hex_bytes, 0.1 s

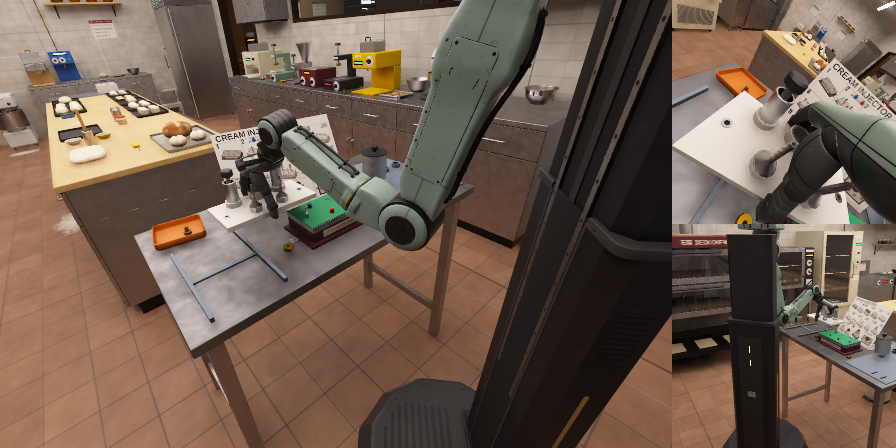R -235 405 776, -3 100 3, -64 -4 77, 115, tips 19 -17 145, 28 133 144, 5 133 146, -16 132 143. Base. Camera 535, -3 53 85, 100 6 0

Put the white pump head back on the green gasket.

71A7C87FF800800800000800800800800800800800800800800800800800800800
